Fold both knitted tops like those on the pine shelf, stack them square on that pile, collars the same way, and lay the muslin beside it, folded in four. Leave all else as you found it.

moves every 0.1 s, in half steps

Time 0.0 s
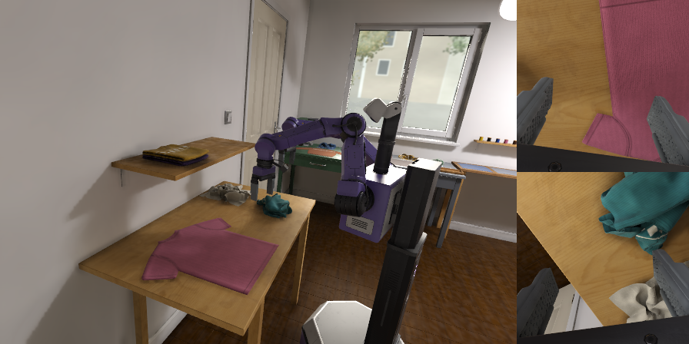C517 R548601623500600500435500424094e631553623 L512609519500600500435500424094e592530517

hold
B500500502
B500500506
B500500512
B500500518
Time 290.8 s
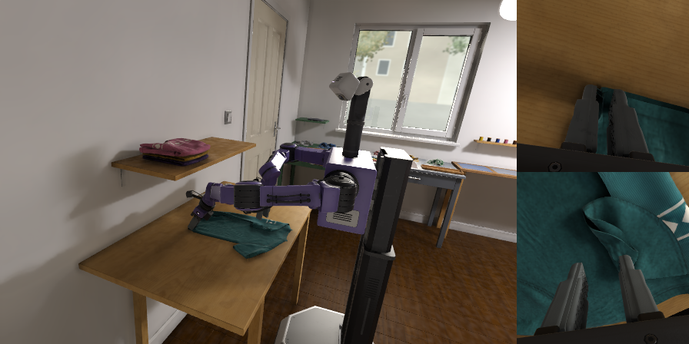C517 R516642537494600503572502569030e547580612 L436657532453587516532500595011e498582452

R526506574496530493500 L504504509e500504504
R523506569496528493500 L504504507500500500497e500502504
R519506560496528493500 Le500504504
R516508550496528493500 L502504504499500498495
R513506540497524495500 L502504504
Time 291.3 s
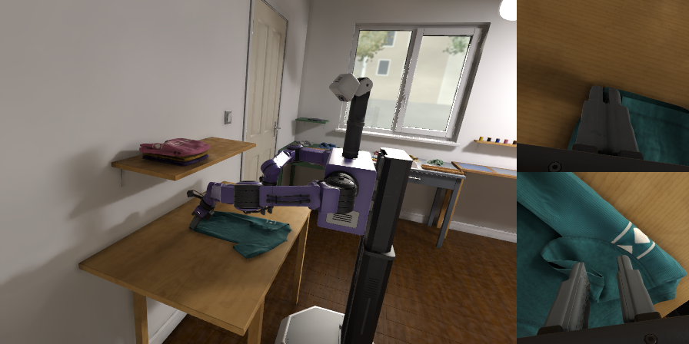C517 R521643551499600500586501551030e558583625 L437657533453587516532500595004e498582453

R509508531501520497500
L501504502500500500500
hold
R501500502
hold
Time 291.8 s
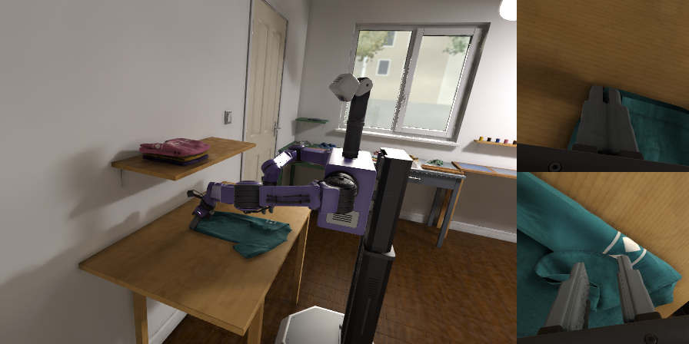C517 R522644554500600501589500545030e561584628 L437657533452587516532500595004e498582453

hold
hold
hold
R504518496500492500500
R510536493500482500496
R511550490499474498500
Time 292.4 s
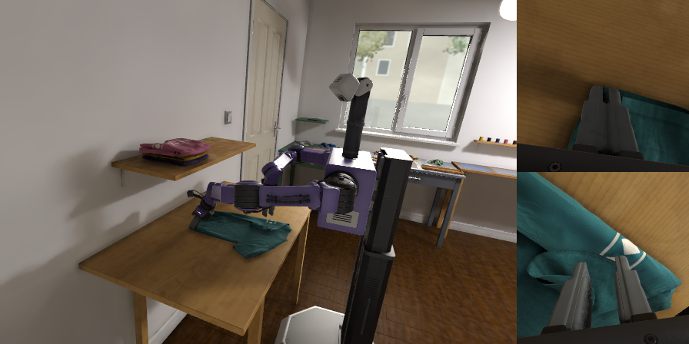C517 R523648553500600501586500551026e561585628 L437657533452587516532500595004e498582453

R507550492500474500500
R502548490500482500500
R499544489
R496530482
R492514475
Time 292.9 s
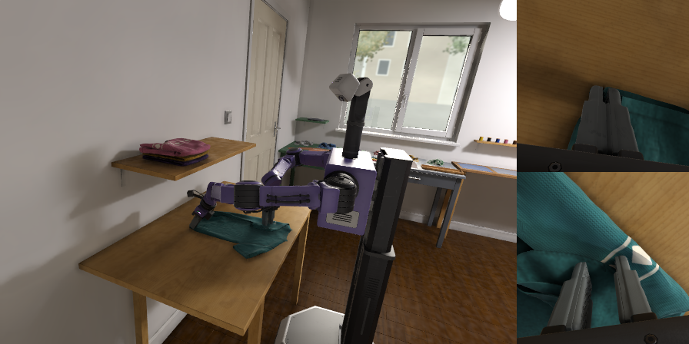C517 R523657550500600501580499559026e559589625 L437657533452587516532500595004e498582453

R488502463
R484500454
R484500450
R483500448
R481500449498500501500
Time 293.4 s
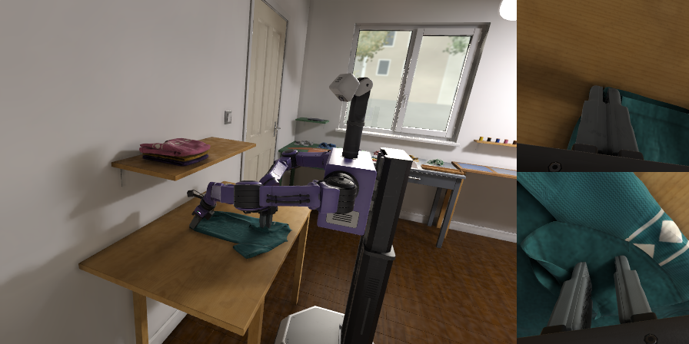C517 R520657541500600501580499559026e552591617 L437657533452587516532500595004e498582453

R479500448
R479500448
R480498447
R481498449
R480496452500498500503
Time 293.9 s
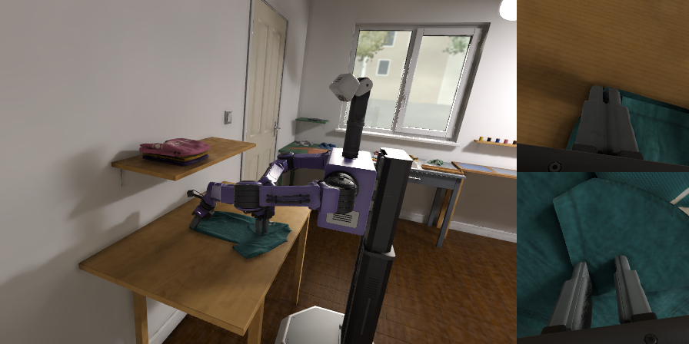C517 R515657529500600501581500559026e545592607 L437657533452587516532500595004e498582453

R482490455501492502500
R482482460501486506500
R485474461502482508500
R483472462503480510500
R482476455504474509500
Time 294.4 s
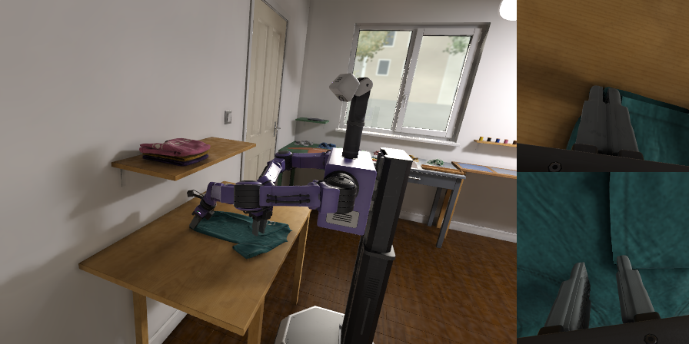C517 R511652519495600502573502569029e540589597 L437657533452587516532500595004e498582453

R479484450507468510503
R478490442507464510500
R475490436507462510503
R472492431507462510500
R471492425508462512500
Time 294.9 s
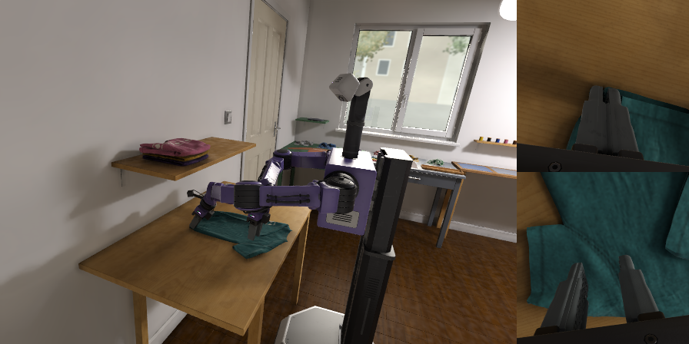C517 R506650506488599506552502585033e536584583 L437657533452587516532500595004e498582453

R470496417508462512500
R470496417507466510500
R478498442505476506500
hold
R496500496
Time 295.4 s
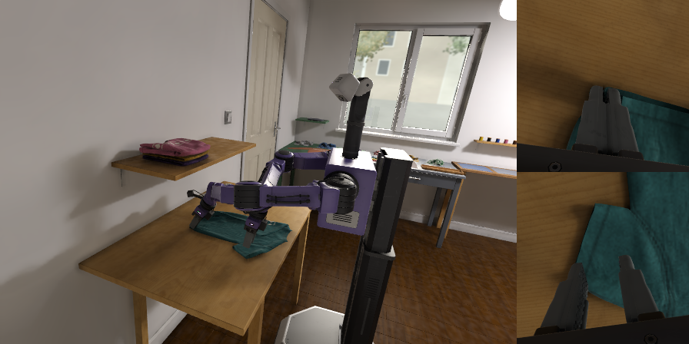C517 R501649491481598508532499595033e536582566 L437657533452586516532500595004e498582453

hold
R500500500498500501500
hold
hold
R500518496
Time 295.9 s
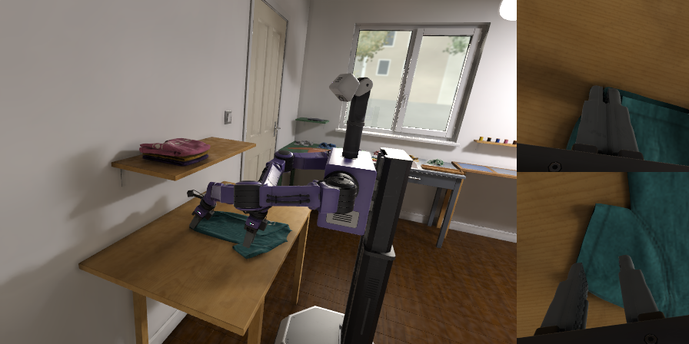C517 R501649491480598507532500595033e536582567 L437657534452587516532500595004e498582453

R502534490
R503544487
R503540487
R503532492
R504522494500500500497
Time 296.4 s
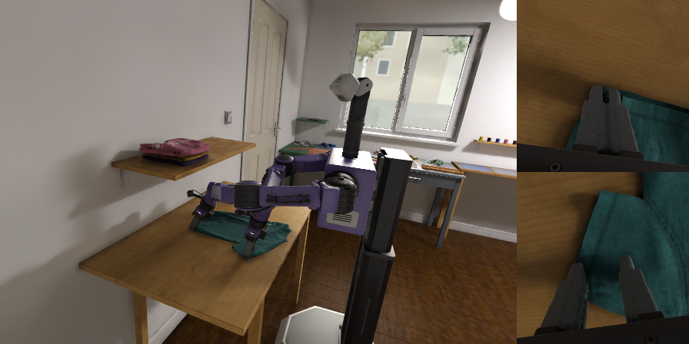C517 R501658489480598507532500595033e537586563 L437657534452587516532500595004e498582453

hold
R501506502500500500495
R502506504
R502506508500500500495
R503506510
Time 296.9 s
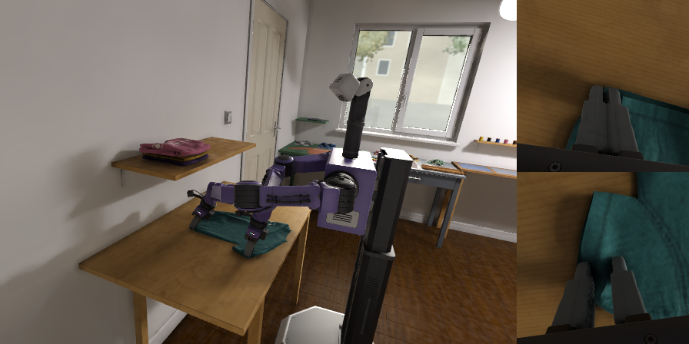C517 R502658489480598506532501595020e537587564 L437657534452586516532500595004e498582453

R501506511502500499495
R501506511
R502506513502500499495
R502506513
R501506511502500499497
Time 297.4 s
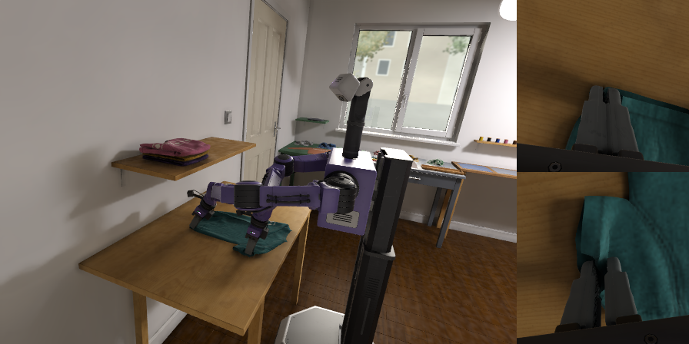C517 R502658491480598506532500595007e537587566 L437657534452586516532500595004e498582453

R500506509
R501506506502500499497
R501506506
hold
hold
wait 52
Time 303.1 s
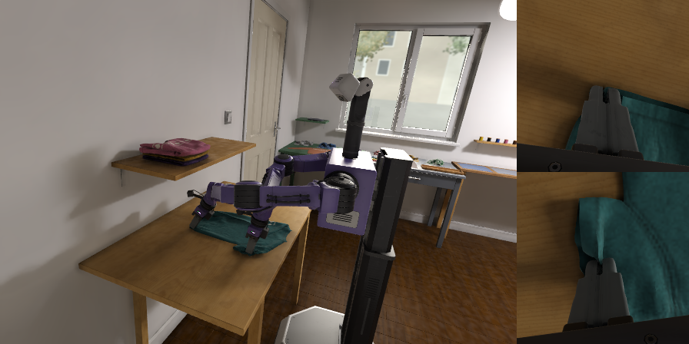C517 R502658491480598507532500595003e536587567 L437657534452586516532500595004e498582453

R504474516488500504500 L502488504
R509442531478500509500 L504472507
R513420554470500511500 L504462516
R521422565470500511500e514496631 L506464521
R522438567473500509500e523504623 L508476521
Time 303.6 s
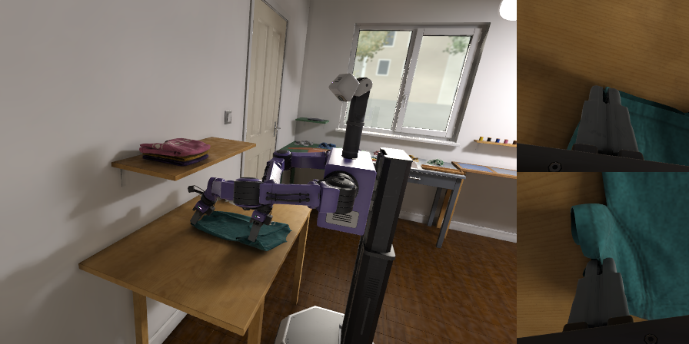C517 R505646499474596491531517593003e537584586 L437652536453587516532500595004e498580454

R521456559479500506500 L506484517
R517470552482500504500 L505490515
R516480550484500504500 L504492513
R516484550485500505500 L505494515
R517488552485500505500 L506496517
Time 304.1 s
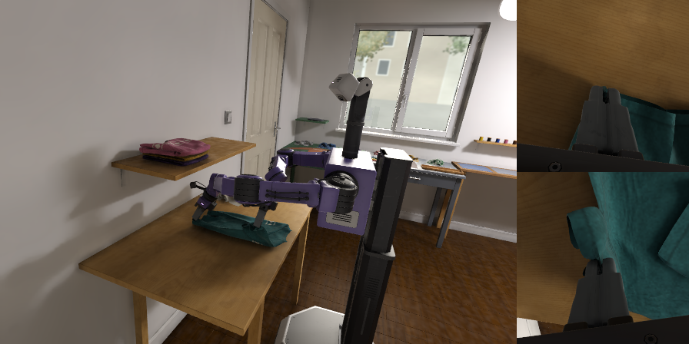C517 R509639512470592476530533590003e544587607 L439649539453587516532500595004e497578457

R519492555485500505500 L507498519e499504512
R520496562482500504500 L507498519e498506514
R524504575479500506500 L507502523e500506518
R530514590473500509500 L510502529
R531530594470500511500 L511508530
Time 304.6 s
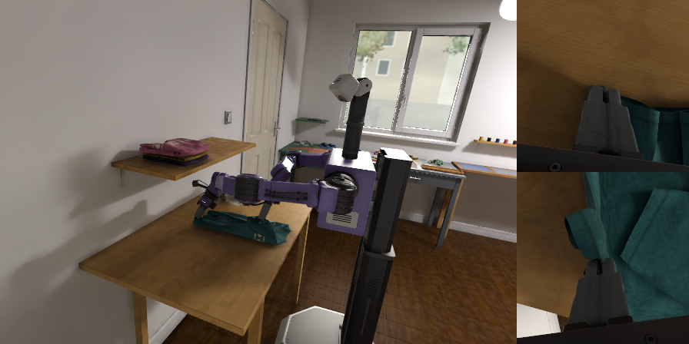C517 R514639527465586462528548583003e561593627 L440649544453587516532500595004e498579461

R530542586467500510500 L510512529
R524560566465500511500 L507526519
R516566550465500511500 L504534513
R510550529475500508500 L501528506
hold
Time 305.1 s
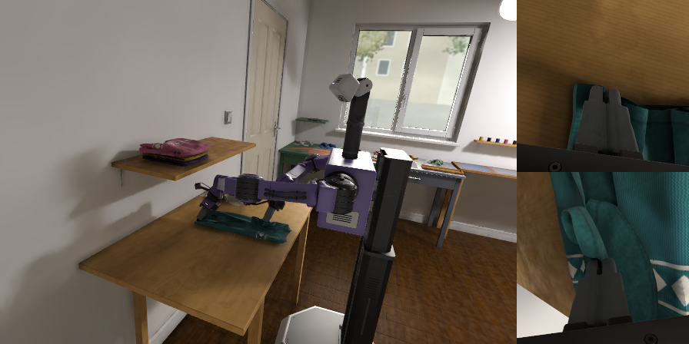C517 R519651542458570442523570568003e591600641 L442654549453587516532500595004e498581466

R501504502
hold
hold
hold
hold
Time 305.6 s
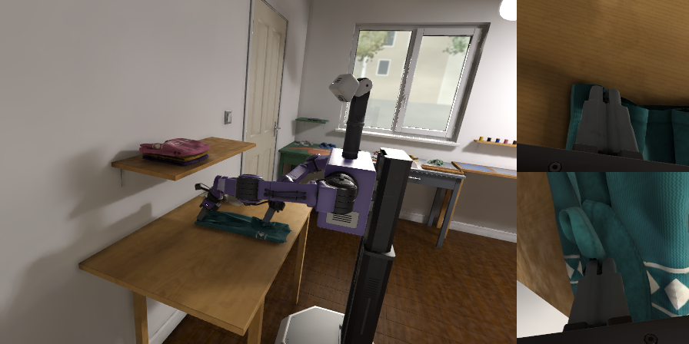C517 R519651542458569441522571567003e592600641 L442654549453587516532500595004e498581466

hold
R502500499
hold
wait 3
R500500500500500500507 L500500500500500500510
R501502502500500500517 L500500500500500500516
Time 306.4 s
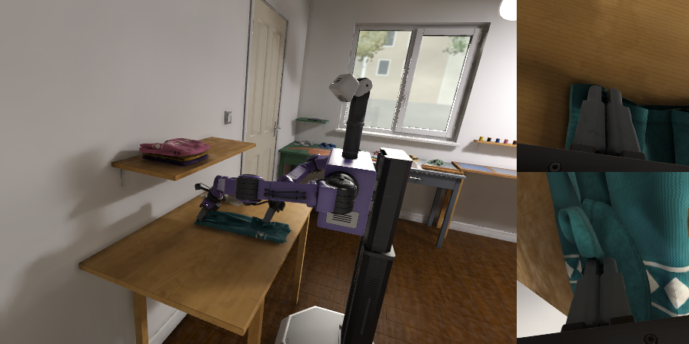C517 R520651542458569441523571567005e592600641 L442654549453587516532500595006e498581466

R502502504 L501500502
R503502505 L503500505e501508502
R505500515 L504500513
R508500525 L509500522
R513500538 L513500534
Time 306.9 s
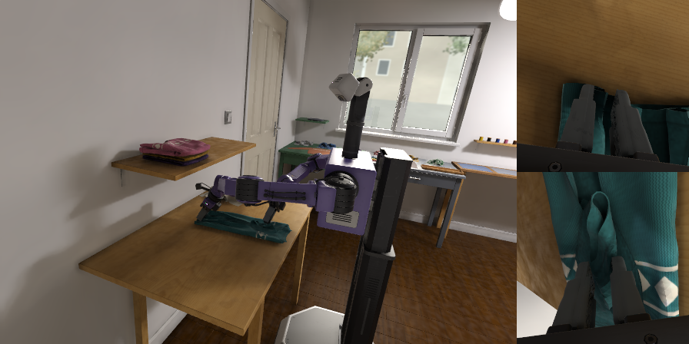C517 R520652545458569441523571567020e595598642 L443654551453587516532500595020e498582468

R516500546 L516500546
R515498544 L515500544
R511498535502500499503 L514500538500500500504
R505492520505504493500 L509494522
R501486506510506484500 L504488513500500500503
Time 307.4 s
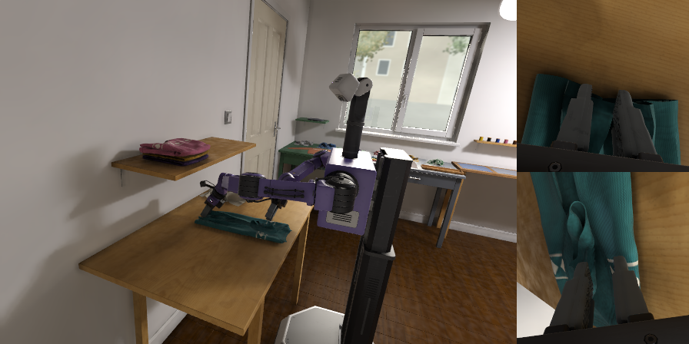C517 R523651553458570442523570567023e603593644 L446654559453587516532500595024e500583476

R500474496513508478500 L503480505e500496500
R497468490515510477503 L504474504500500500503e499492498
R496468488515510477500 L505472502e498494492
R496476487515510477500 L504474500e498488492
R494486483518512478500 L503482496504494500500
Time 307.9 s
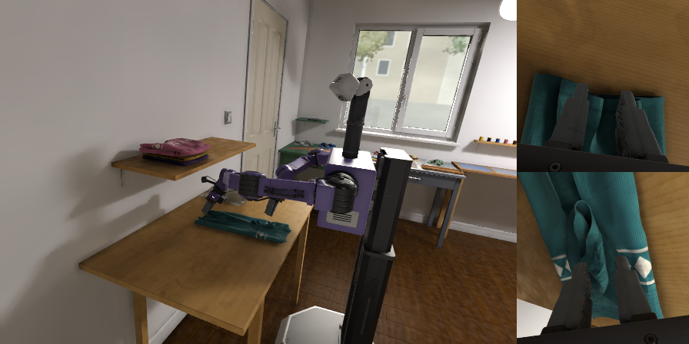C517 R523645552468582453540556572026e592592643 L447649561453587516532500595030e500581475

R492494479522516478500 L503486496509488500504
R490498471526518476500 L505492493511482499500
R487500466528518475500 L507492487511480499500
R486500458528518475500 L507494483513480498500
R485498452529518477500 L508494480513482500504
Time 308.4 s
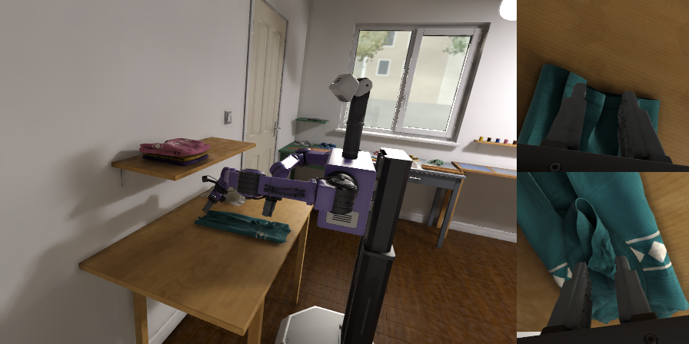C517 R520644545481595474559533574026e570590634 L448647559451586516519492598034e499578472

R483498444529520477500e392482413 L511496477513482500500
R480498438527518478500 L511496472511482499500e495498467
R479500435526518476500 L512496470511482499500
R479500436525518479500 L511498472511482499500
R487500455517512485500 L508498480
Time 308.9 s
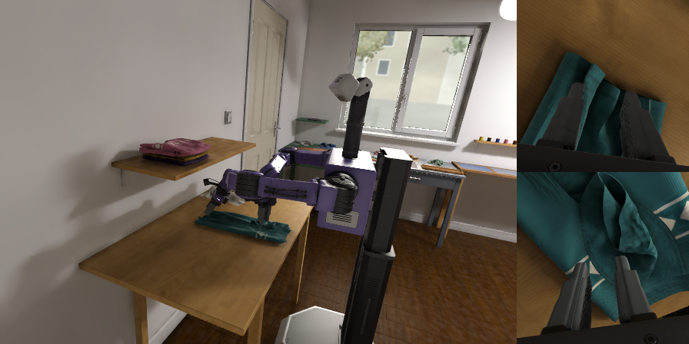C517 R516644532497600497573504568026e547585612 L450646553449584518505483598038e498577464

R494498479508506494500 L504500489502494499503
R498498496
L502500504500500500500
L501500502
hold
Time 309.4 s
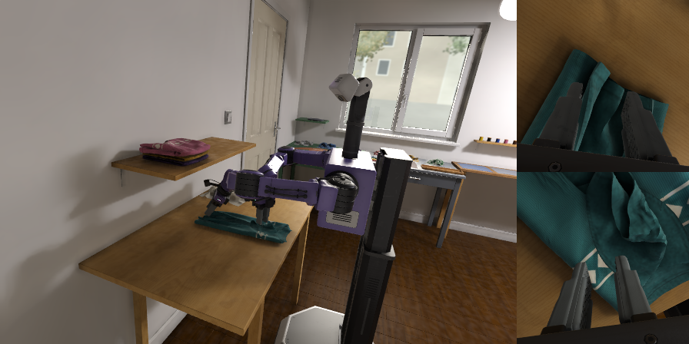C517 R515644529500600500575500566026e544584607 L451646552449584517503481598041e498577463

hold
hold
hold
hold
R496510497 L483502488494508501487
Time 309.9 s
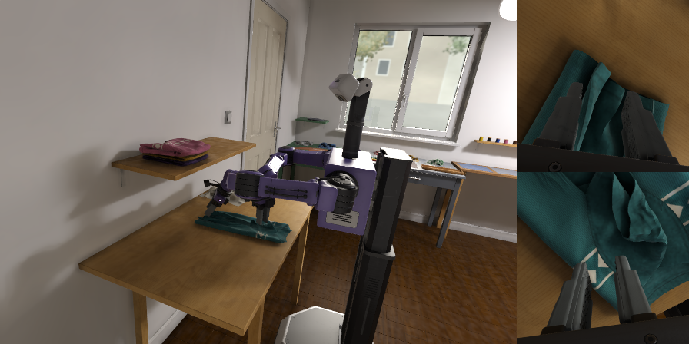C517 R515644529500600500575500566026e544584607 L451646551449584518503481598041e498577463

R491520496 L469508478488516499475
R488528495 L460512473486522498500
R489528496 L463516476486524498492
R494528496 L471516483485524501500
R496526497 L483518488485522501500
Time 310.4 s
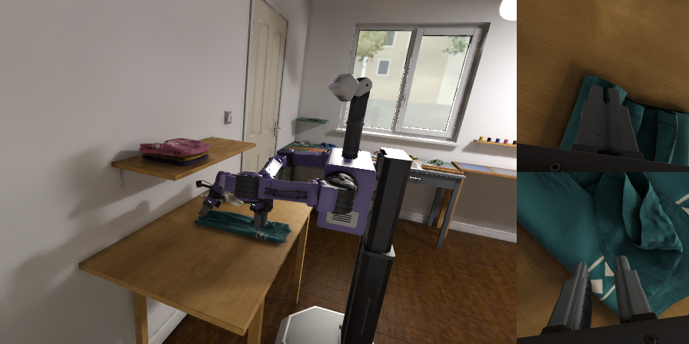C517 R513650528500600500575500566026e544587606 L443648547452586517518491598004e498578462

R497526499 L493524495487518502500
R499526503e502510499 L496528497491514500500e501520502
R501526502e503514501 L499528498494514501500
R502520504 L500524500495512503500
R504512513 L503516505
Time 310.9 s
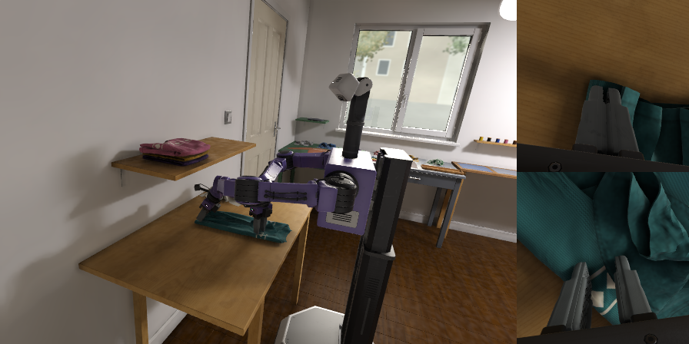C517 R513656528500600500575500566026e544590605 L442654546453587516530499595004e498582463

R508504525 L504506513
R514502542 L507500523
R518500554 L511500530
R521500561 L512500532
R521500561 L512500532
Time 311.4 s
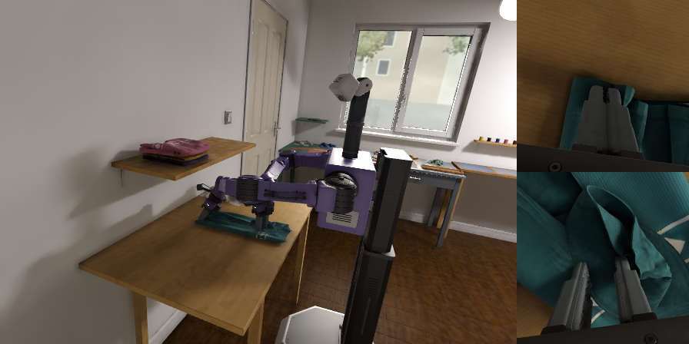C517 R516656537500600500575500566026e549589614 L444655551453587516532500595004e498582467

R521500559 L510500529
R520500557 L509498527
R520500557 L510498524
R520500557 L509498522
R517500552 L506498517
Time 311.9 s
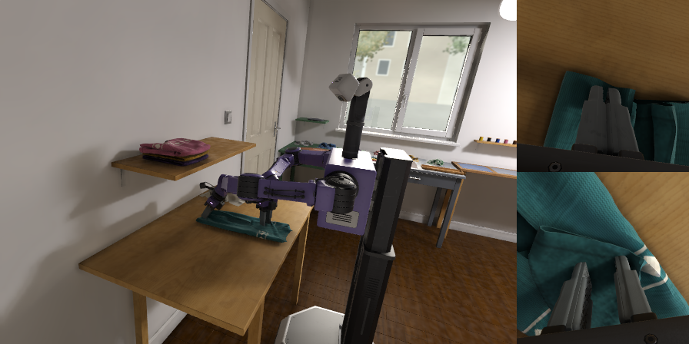C517 R520656549499600500575500566026e558588625 L446655556453587516531500595004e499582473

R513496545502502499503 L504496513500500500508
R509484536501506502500 L503488505504494498500e500504500
R503470532502512504500 L503478501507488496508
R497460526504514507500 L504472496510482497500
R492458520504516507500 L506472495510480497500
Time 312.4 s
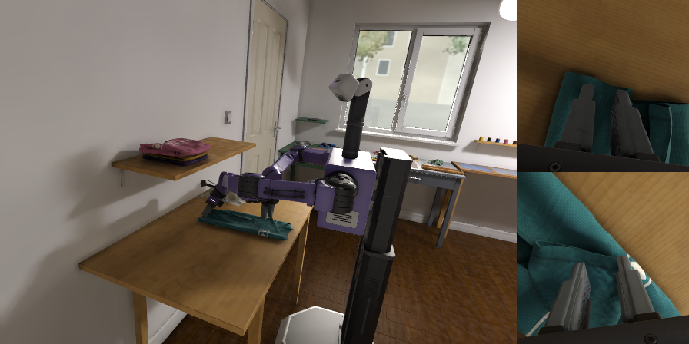C517 R522652559497600501579502562029e565585631 L447652558453587516525496597020e499582473

R487470513499518507500 L508480494513476494500
R483484511495522507503 L505490493515472490503
R480496510493524508500 L504496494518468487500
R478498509493524508500 L503498492518468487500
R474498511493522508500 L502498490518468487500
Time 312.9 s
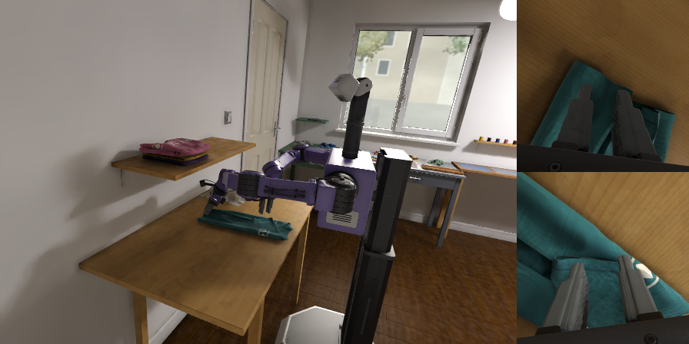C517 R518648562491600499588508547032e568584634 L448649557456588516503483599023e499579471

R471498510491522509500 L504498489518468487503e498506483
R470498511492524511500 L504498489518466487500
R468498512494524510500 L503500487518466487500
R465498511493522508500 L500500487518468487500
R463498512493522508500 L502500486518468487503
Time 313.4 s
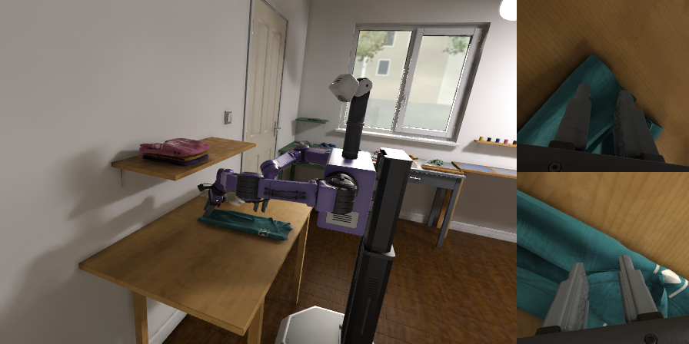C517 R511647565484599495594517530032e570586635 L449649554461590518475470592026e498580467

R459498512491524509500 L502498486518468487500
R457498513492524511503 L501498484518468487500
R455498513491524509500 L499498485518468487500e499506476
R454500512493522508500 L498500483518468487503
R450498512493522508500 L499500480518468487500
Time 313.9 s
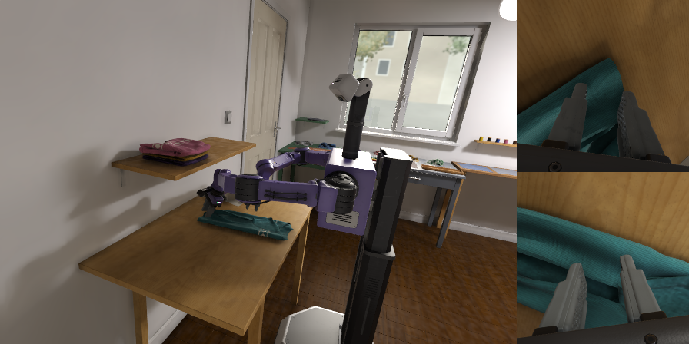C517 R501647568476597493596525511035e570589635 L449649551465591522449462577032e498580462

R447498511494522510500 L499500480518468487500
R445498512492524511500 L499500480518466487500
R441500512492524511500 L497500481518466487500
R436500512491524509500e487520487 L496500479518468487500
R436500510491522509500 L497500477518468487504
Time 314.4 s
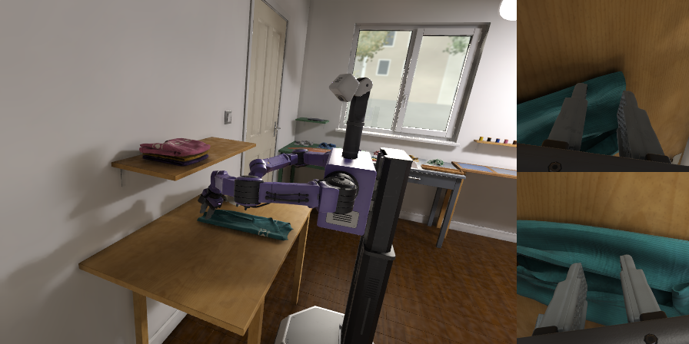C517 R488647570468594492594532491035e567591632 L448649546468591526427459555032e497580456

R433500509493522508500 L497500477518468487500e502508468
R435498508494522510500 L496500478518470487500
R453498505 L497500486511480490500
R479500504497508504500 L498500492
L501498497502498499500
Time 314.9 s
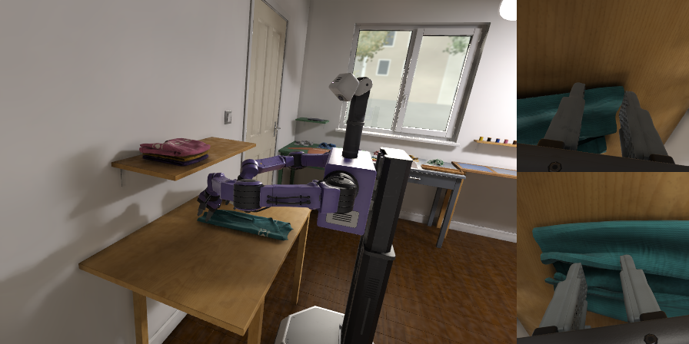C517 R476647572462592493591535477035e563594628 L448649542471591530415461535036e498581451

L500498500
hold
R494500501 L499502503499500498500
R464508513498502496500 L496506515499498494500
R430516526496504491500 L493510530498496487500
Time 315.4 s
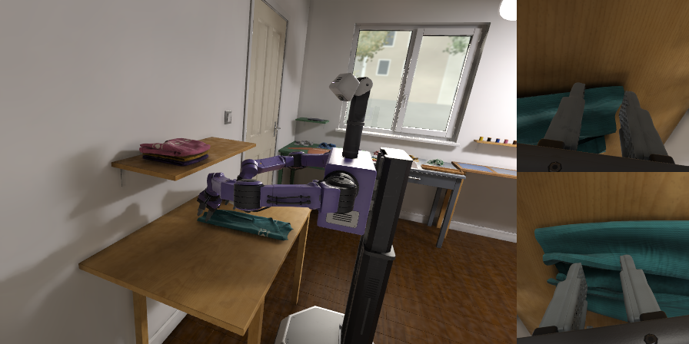C517 R475647573462592492591535476035e562594627 L447649543472591530414462535036e498581452

R414522534492506488500 L491514540498494483500
R418522532491506487500 L489516537497494481500
R434520524492506488500 L492516529497494481500
R453518517494506487500 L495514521496496482500
R472520507493504486500 L498518514496498482500
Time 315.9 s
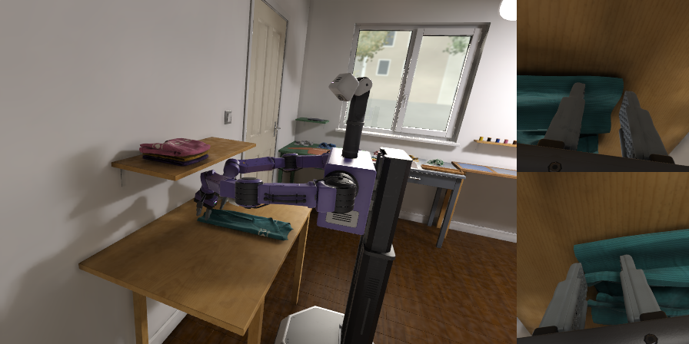C517 R458652579472595488592524470035e552594616 L445652550484595527408476532036e498584466

R484522504493502481500 L498520510495498480500
R492524502493500481500 L498522505495498480500
R496524500495500480500 L497524504492500479500
R497520499495500480500 L497520504493500481500
R499514498495500480497 L502514504493500481495
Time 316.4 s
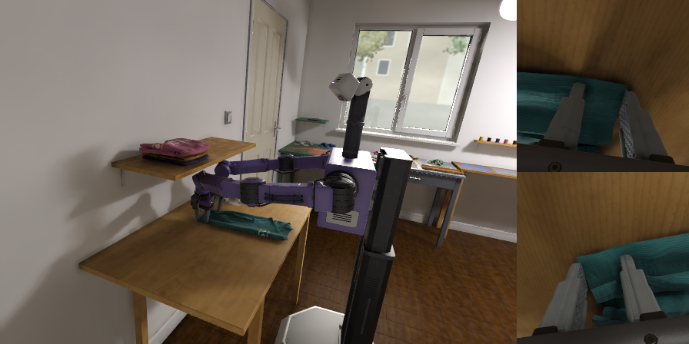C517 R456657580486598483595508469035e545594605 L445657552500598522406492532036e502589480

R499510498496500487497 L504510500496500487500
R500508500497500495494 L504508500499500494495
R504508498 L504506498
R505506497500502500495 L504506498500500500495
R507506496 L505506497
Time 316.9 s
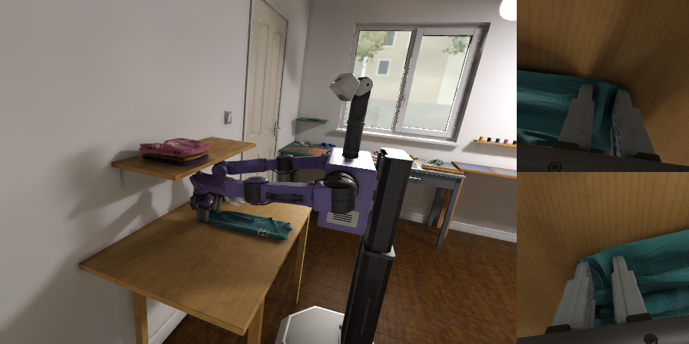C517 R456657579492598481595501469021e543593601 L446658552505598521405498532022e504590485

R508508498500500500495 L507506496498500501495
R508506498 L509506496
R508506498500500500495 L509506496500500500495
R508506498 L507504496
R508506498500500500497 L505504497500500500496
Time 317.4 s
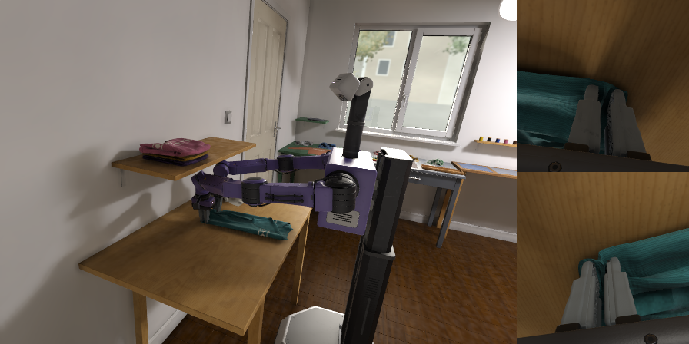C517 R458658579492598481595501468011e544594604 L448658551505598520405499532012e503589481

L505504497
R504506498
hold
hold
R503506501
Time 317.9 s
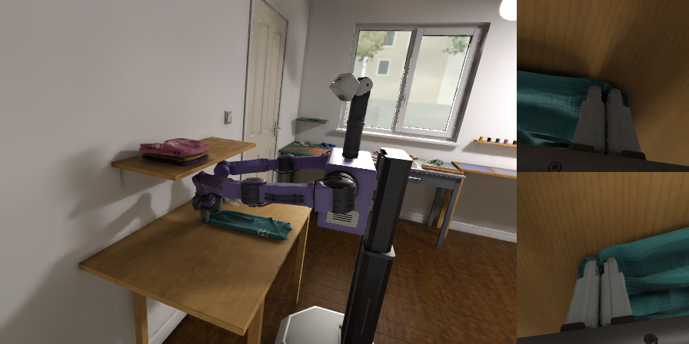C517 R459658578492598481595501468006e545594605 L449658551505598520405498532006e502589479

R503506501500500500495 L500504500500500500495
hold
hold
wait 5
R500500500505500511500 L500498500503500510500e491498464
R502494499508500521500 L502492499506500521500
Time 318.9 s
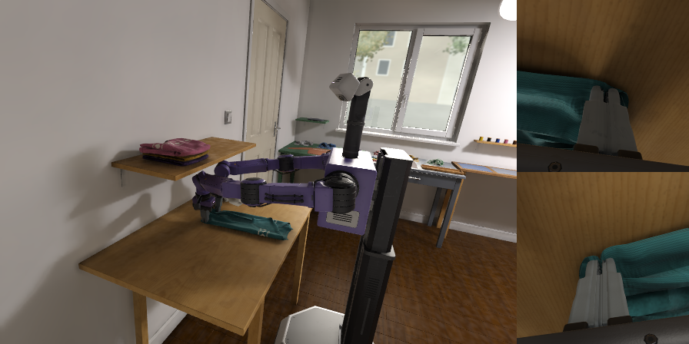C517 R459657578491598481595503469003e545594606 L449658551504598521405497532002e502589478

R504486500510500529500 L504484498510500529500
R506478499508500530500 L507478496511500530500
R510474497509500531500 L510472497511500530500
R512472496511500530500 L512472496511500530500
R513468496512500532500 L513468496511500530500e496478442
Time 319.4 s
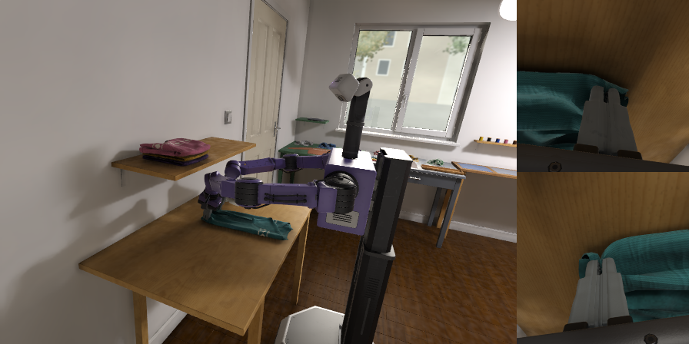C517 R460653578468594489591527470002e554595619 L450653550481594528409472531002e498583462

R516464496511500535500 L515464495513500534500
R521460494512500537500 L521460492512500537500
R526456494513500538500 L527454491513500538500
R534452492513500538500 L533452490512500537500
R538448492512500537500 L538450487512500537500e506482450
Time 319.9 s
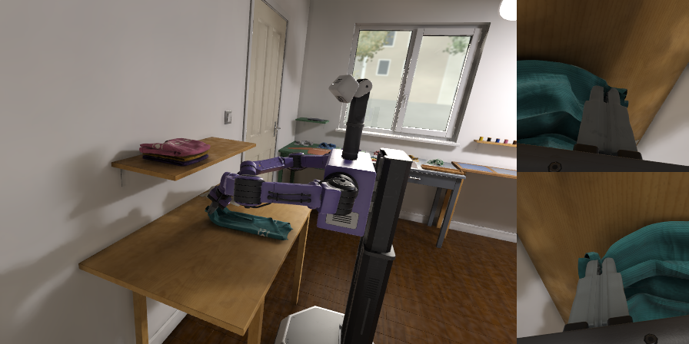C517 R466644577442582498579555473002e564595629 L455643548456582537421445526002e498576449

R547440487510500529500 L547442486510500529500e507486452
R557434485508500521500 L556434483508500521500
R569434481505500515500e536482527 L565432479505500515500
R575438480504500512500 L572436475504500512500
R577448479502500504500 L575448476500500504500
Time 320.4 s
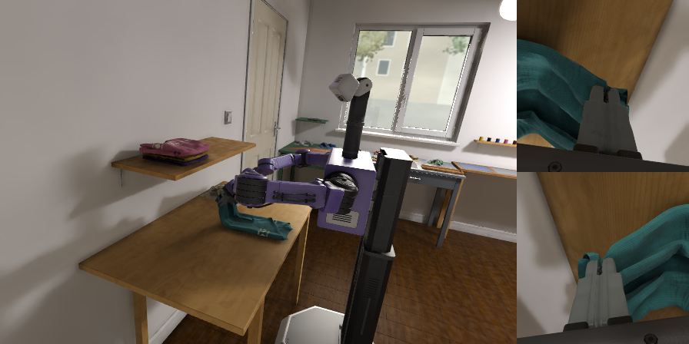C517 R479629573429570502568570477002e573591636 L469629544442570542432431522002e500571439

R574458479500500496500 L575458476496500497500
R574470479498500492500 L573470477496500493500e509474482
R574476479497500490500 L572476475496500491500e508480485
R576482478497500490500 L575482476496500491500e507482487
R572488479497500490500 L572486478496500491500e506482490
